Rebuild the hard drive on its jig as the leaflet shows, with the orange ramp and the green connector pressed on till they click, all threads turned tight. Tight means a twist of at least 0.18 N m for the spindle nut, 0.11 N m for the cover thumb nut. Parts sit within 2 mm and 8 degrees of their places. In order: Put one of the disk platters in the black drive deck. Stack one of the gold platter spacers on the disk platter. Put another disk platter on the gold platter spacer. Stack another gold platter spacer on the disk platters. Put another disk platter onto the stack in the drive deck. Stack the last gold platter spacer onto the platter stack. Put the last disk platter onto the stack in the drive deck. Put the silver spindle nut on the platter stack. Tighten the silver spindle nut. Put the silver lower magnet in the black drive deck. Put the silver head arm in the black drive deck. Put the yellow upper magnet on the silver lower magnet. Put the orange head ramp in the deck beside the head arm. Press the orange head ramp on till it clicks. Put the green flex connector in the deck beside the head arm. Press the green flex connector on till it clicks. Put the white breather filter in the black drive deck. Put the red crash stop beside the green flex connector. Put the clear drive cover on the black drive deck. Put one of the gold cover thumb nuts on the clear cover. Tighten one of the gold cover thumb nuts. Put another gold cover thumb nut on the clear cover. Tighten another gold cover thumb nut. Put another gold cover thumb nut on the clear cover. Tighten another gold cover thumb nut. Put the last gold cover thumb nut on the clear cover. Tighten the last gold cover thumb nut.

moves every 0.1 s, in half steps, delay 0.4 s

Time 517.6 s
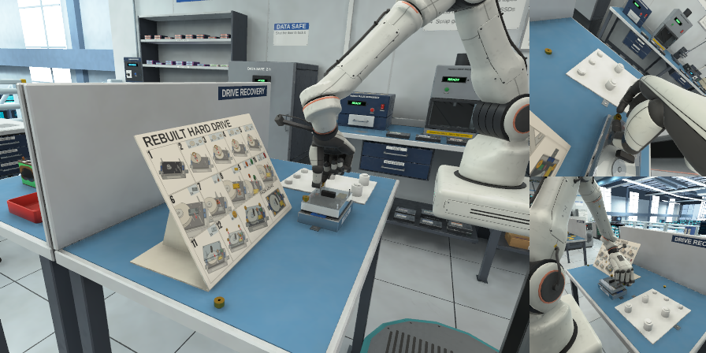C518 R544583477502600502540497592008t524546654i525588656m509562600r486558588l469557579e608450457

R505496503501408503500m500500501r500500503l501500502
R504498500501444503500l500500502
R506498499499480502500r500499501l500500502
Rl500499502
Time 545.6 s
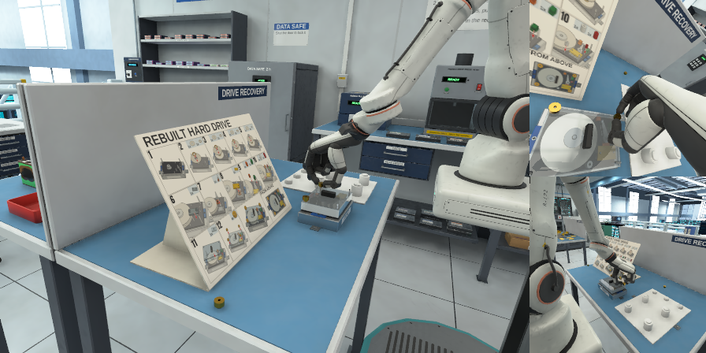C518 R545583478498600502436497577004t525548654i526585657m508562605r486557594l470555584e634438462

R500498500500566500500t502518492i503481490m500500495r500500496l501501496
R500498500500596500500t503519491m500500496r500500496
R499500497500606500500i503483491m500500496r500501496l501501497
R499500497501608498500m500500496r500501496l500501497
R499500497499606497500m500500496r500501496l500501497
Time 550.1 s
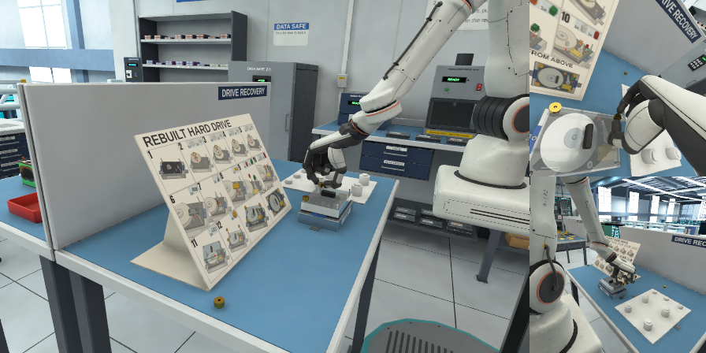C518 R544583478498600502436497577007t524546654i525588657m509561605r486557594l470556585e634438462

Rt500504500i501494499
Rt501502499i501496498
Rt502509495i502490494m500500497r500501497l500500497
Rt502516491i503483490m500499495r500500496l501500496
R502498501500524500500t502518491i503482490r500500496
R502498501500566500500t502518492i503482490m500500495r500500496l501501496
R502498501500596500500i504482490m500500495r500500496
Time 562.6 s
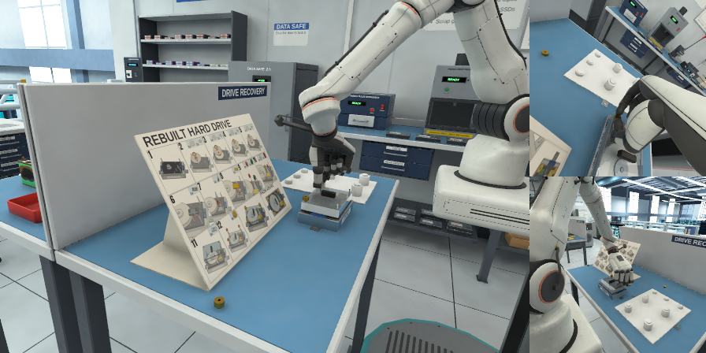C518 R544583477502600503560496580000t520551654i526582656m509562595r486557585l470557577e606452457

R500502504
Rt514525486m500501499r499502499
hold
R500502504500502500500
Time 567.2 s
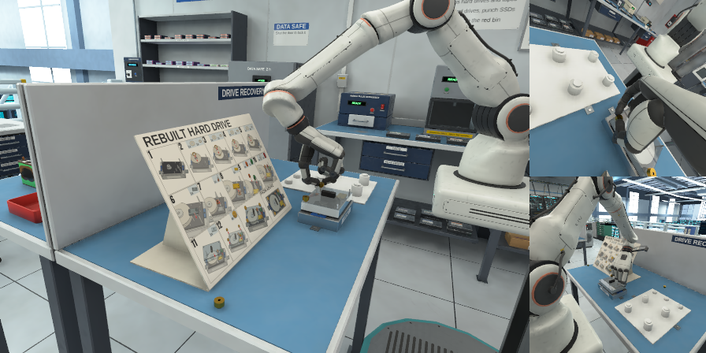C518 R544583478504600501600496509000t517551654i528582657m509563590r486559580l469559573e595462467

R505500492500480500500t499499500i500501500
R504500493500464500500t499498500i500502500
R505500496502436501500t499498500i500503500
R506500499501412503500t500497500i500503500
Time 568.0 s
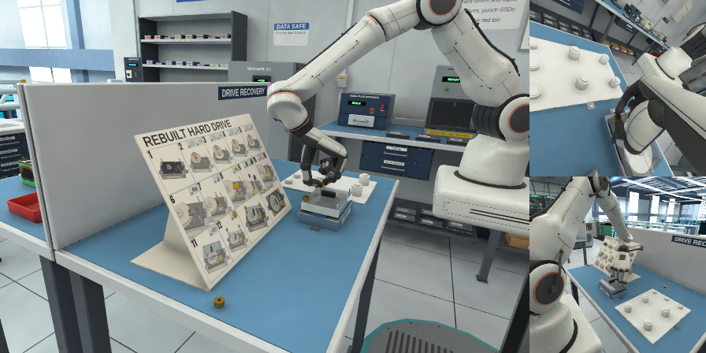C518 R544583477504600501593496537003t517549654i528584657m509563590r486559580l469559572e597459463

R503498499502440501500t505500501i498500500m500499510l501498505
R503498499502476501500t503500500m500500507r500499505
Rm500501505r500500503l500500502
Rr500500503l501500502
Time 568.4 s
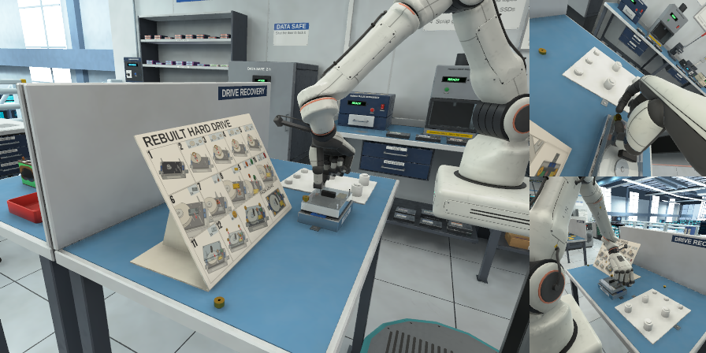C518 R545583478502600502545497589007t519546654i527587657m509562593r486558582l469558574e609450457

R503498499500500500500t501500500r500500503l501500502
Rr500500503l501500502
Rr500500503l500500502
Rl500500503
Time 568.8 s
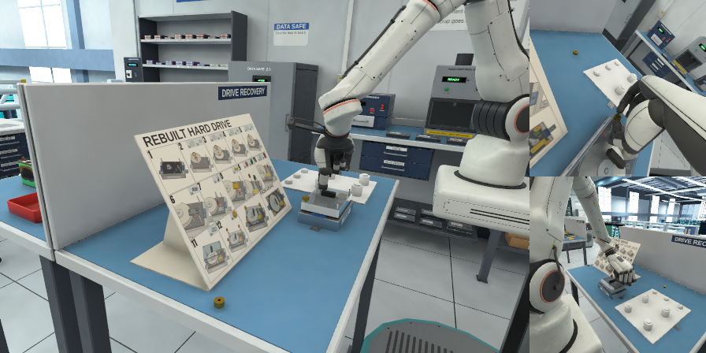C518 R545583478501600503519497598007t524546655i525587657m509561604r486557589l469556579e615447457

Rt500503500i500497500
Rt500505500i500495500
Ri500495500
Rt500499500i501495500
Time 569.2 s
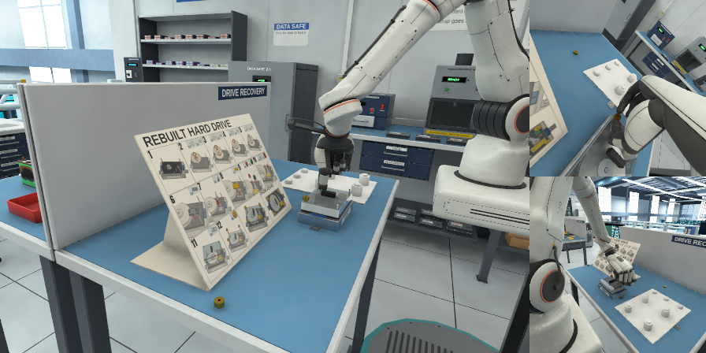C518 R545583477501600503519497598007t524546655i525587657m509562605r486557593l470556582e615447456

Rt501503497i501495497r500500499
Rt502514493i503486492m500500496r500500496l501500497
Rt503523488i504479486
Rt503524488i504478486m500500495r500500496l501501496
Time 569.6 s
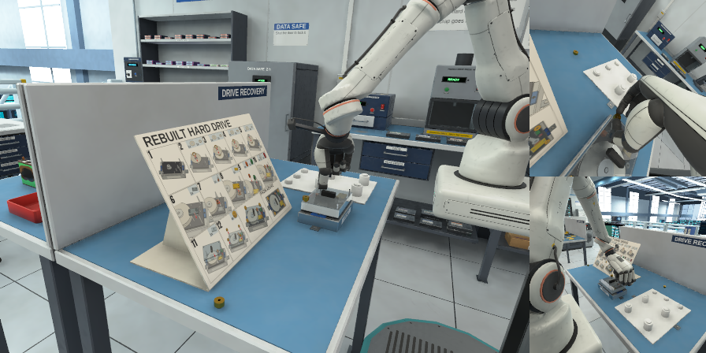C518 R545583477501600503519497598003t524548655i526583658m509562605r486557594l470556584e615447456

R499498502500508500500t503525488i504476486m500500495r500500496l501501496
R498498503500548500500i503476485r500500496
R498500503500590500500t503524487m500500496r500501496l500501497
R500502500500610500500t506525486m500500496r499501496l500501497
R503502499498616499500
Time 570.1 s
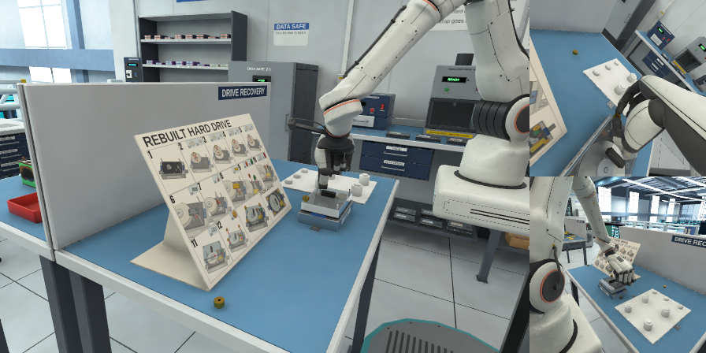C518 R545583477501600503519496598000t526551654i528582656m509562601r486557590l470556581e615447456

R500502500498616499500t510525486m500500496r499501496l500501497
R498502499498606499500t512525486m500501496l500501497
R499502497497568501500
R500502496497526501500t516525486m500502498r500502498
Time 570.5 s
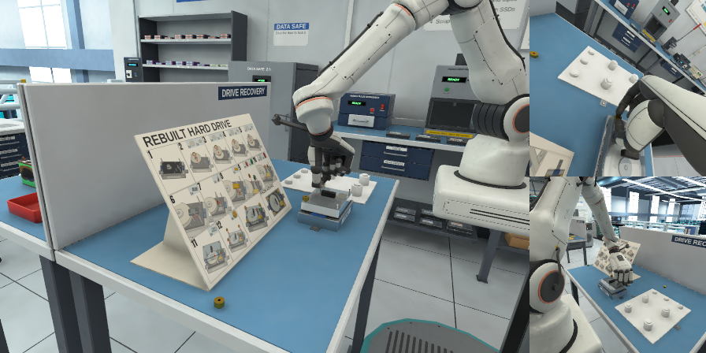C518 R544583477502600503568496573000t519551654i526582656m509562595r486558585l470558576e604454458

hold
hold
hold
R500502496t510513494i502487493
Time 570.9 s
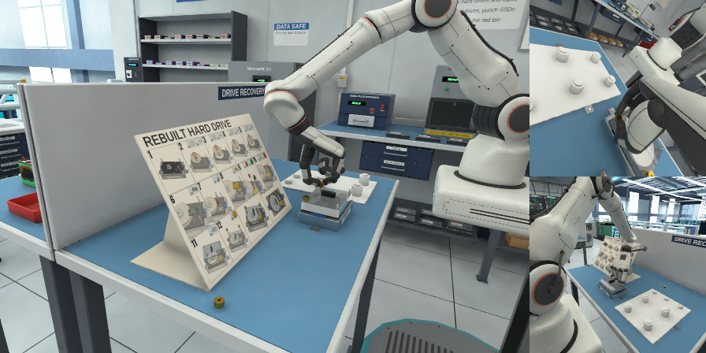C518 R544583478504600501599496510000t514551654i526582657m509563590r486559581l469559573e595462467

Rt499500500i500499500
Rt500499500i500501500
Rt500498500i500502500
Rt501497500i500503500
Rt500496500i499503500
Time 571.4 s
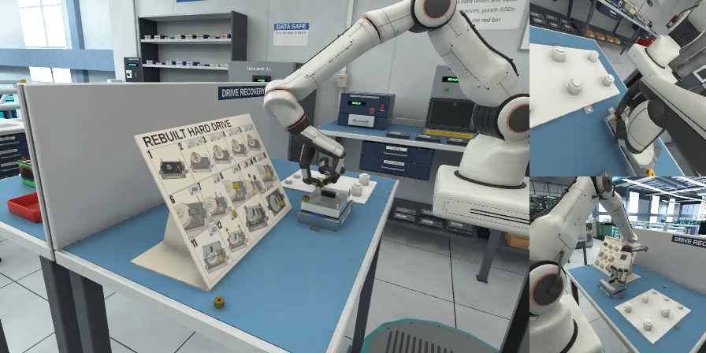C518 R544583478504600501599496510001t514551654i526582657m509564589r486560580l469559573e595462467

Rt504495501i499505500m500498506r500500504l500499502
Rt507496501i498504500m500497510r500498505l501497508
Rt508498501m500497511r500496506l500499506
Rt506499500i499500500m499500509r500498508l500499503
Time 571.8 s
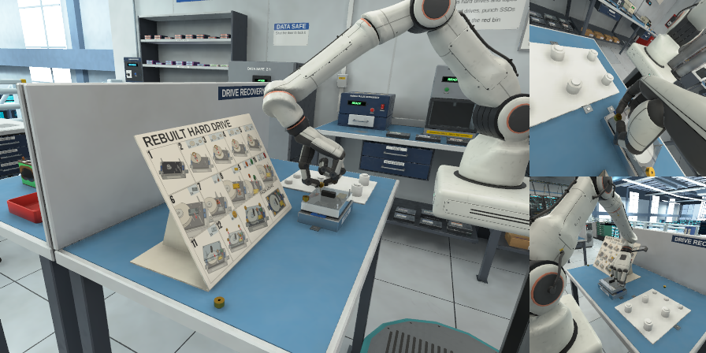C518 R544583477504600500599496509005t514549654i526586657m509564589r486560580l469559573e594462467

Ri500499500m499501506l500500502
Rm500500503r500501505l501500502
R504492500t501500500m500500502r500500503l501500502
R504482500r500500503l500500502
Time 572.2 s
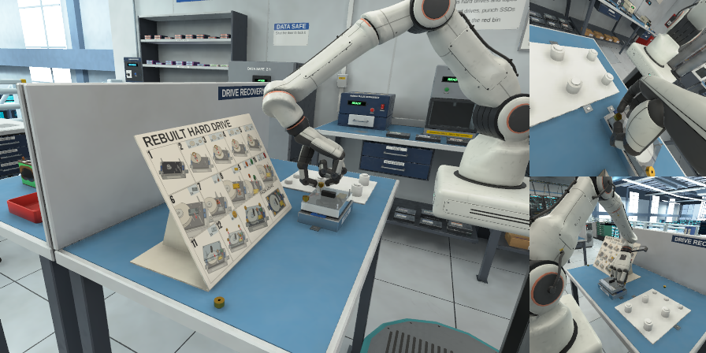C518 R544583477504600501600496509010t521544655i525590657m509561599r486558585l469557579e594462467

R500474504500498500500l500500502
R494474513500494500500l500500502
R485480528500482500500l501499502
R473490547502470501500
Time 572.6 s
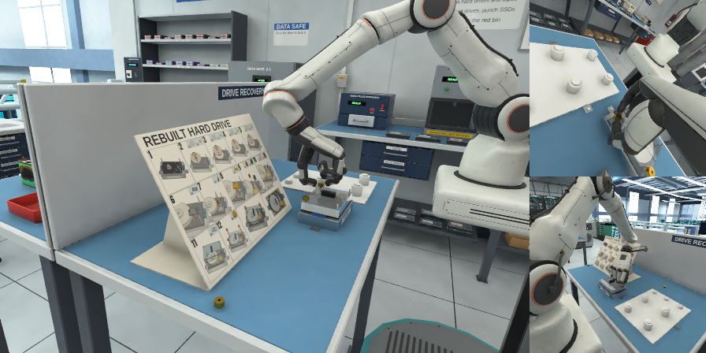C518 R544583477504600501600496509010t524544655i525590657m509561604r486557592l469557581e595462467

R461498563502458501500
R448506576502446504500
R441512583502438504500
R438516589502432504500
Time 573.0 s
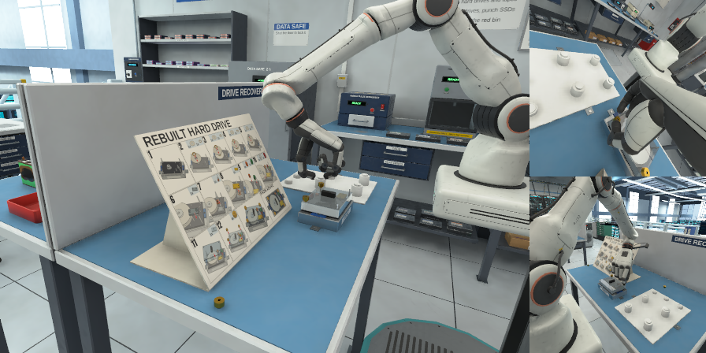C518 R542578480504600501599496516010t524544655i525590657m509561605r486557594l469556583e596461467

R433518593501430506500
R432522590501430506500
R431524589502432504500
R428526585502434504500
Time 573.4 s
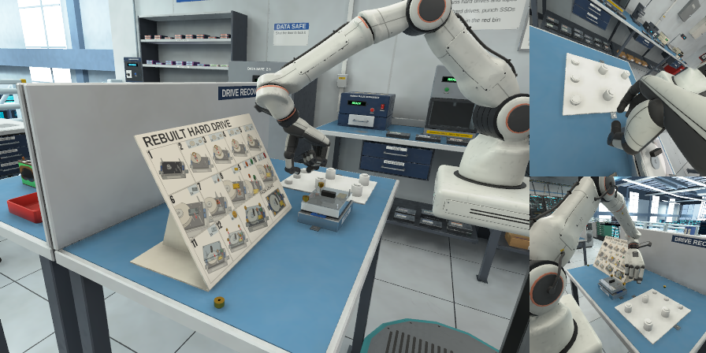C518 R531579495502600501586497551010t524544655i525590657m509561605r486557594l470556584e593464469

R434526576502440504500
R442524563503452502500
R453520549504464500500
R463520536504472500500
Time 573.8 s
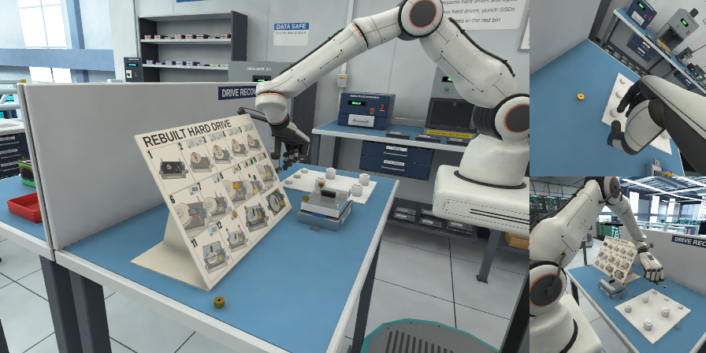C518 R513585517501600501543499590010t524544655i525590657m509561605r486557594l470556584e590467475

R478512524503482502500
R491504511502492504500
hold
hold
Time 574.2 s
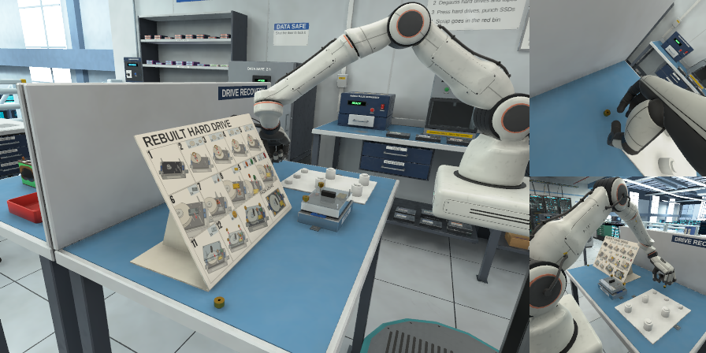C518 R502590529502600501513498599010t524544655i525590657m509561605r486557594l470556584e588471479

hold
hold
hold
hold
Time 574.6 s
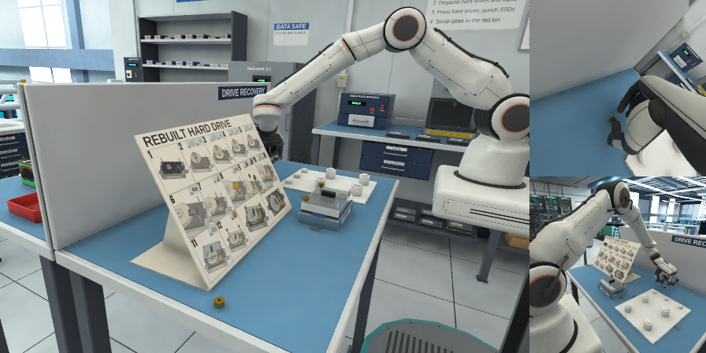C518 R498592532501600503504497600010t524544655i525590657m509561605r486557594l470556584e587473480

R501498498
hold
R503498499
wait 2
R504510500
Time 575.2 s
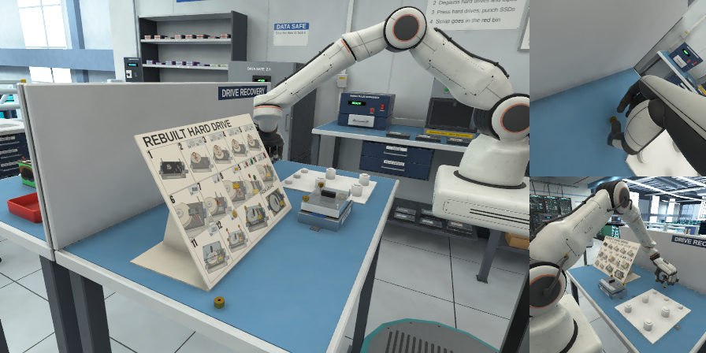C518 R498592532501600503505497600010t524544655i525590657m509561605r486557594l470556584e587473480

R506520501
R506520501
R502510501
R503504499
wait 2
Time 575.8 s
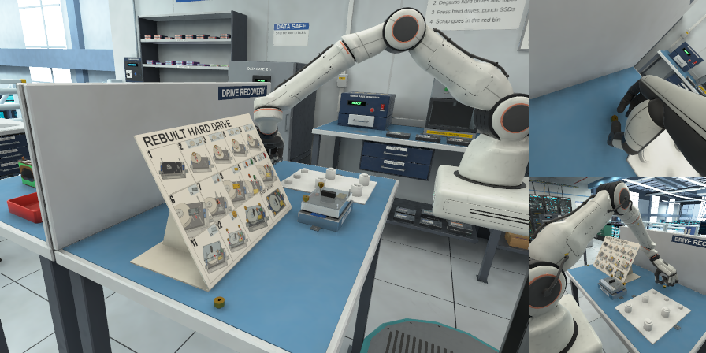C518 R499595532501600503505497600010t524544655i525590657m509561605r486557594l470556584e587474480

hold
R502498501
hold
hold
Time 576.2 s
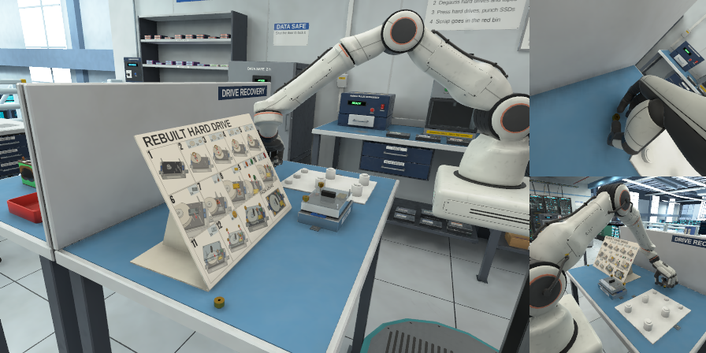C518 R499597532501600503505497600010t524544655i525590657m509561605r486557594l470556584e586474480

Rt500503500i500497500
Rt500505500i501494500
hold
Rt500503500i501494499
Rt500502500i500494500
Rt500502500
Rt500500499i500498499r500500499
Rt501502498i501497497m500501498r500500497l500500498
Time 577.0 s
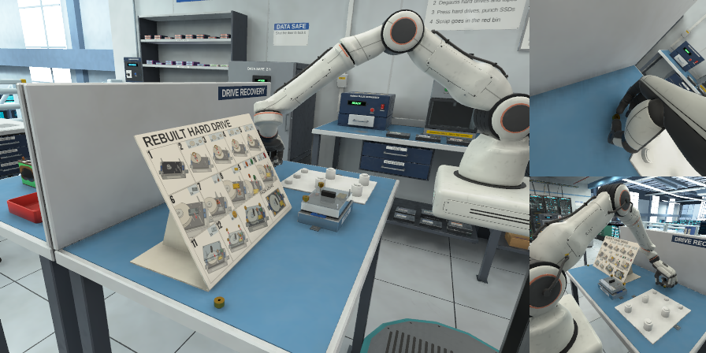C518 R499597532501600503505497600003t524548655i525585657m509561605r486557594l470556584e586475480

R503498499t501505498i501495497m500500496r500500496l500500497
R503490499m500500496r500500496l500500497
R504480500m500500497r500501497l501501498
R509474501m500500497r500501497l501501498
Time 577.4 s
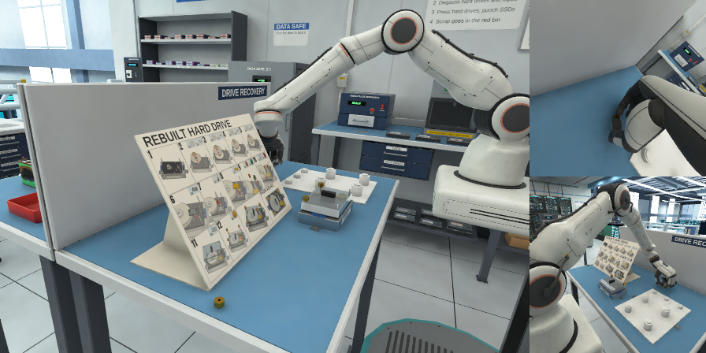C518 R499596532501600503505497600001t524549655i525582658m509561605r486557594l470556584e586474480

R517472503t501506498i501495498m500500497r500501497l501501498
R532470506500498500500t501506497i501494498m500500497l500500498
R548464506t501507497m500501497r499501497l500500498
R567460506500498500500t501508497i501493497m500501497l500500498
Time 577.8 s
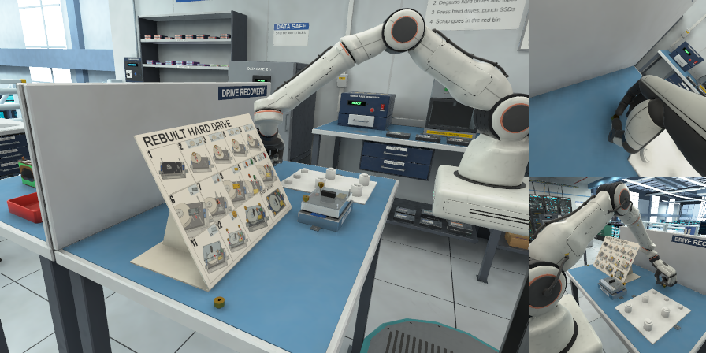C518 R499594532501600503505497600001t524549655i526581656m509562600r486558589l470556581e587472480

R581454510500498500500i501492496r500501497l500501498
R590452511500498500500t501509496i502491495m500500498r500501498
R594452511498498499500
R599452512499498497500t501510495i502490495m500500498r500501498l501500498
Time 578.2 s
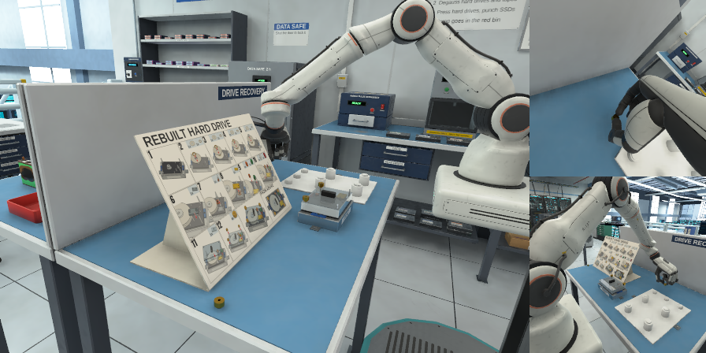C518 R505589533501600503504497600001t525550655i526581657m509562597r486558586l470557578e592466480

R597452511499496497500
R592454510t501511495i502489494m500501497r500501497l500501498
R585456511499498497500
R570460508t501512494i502488493m500501497r499501498l500501498
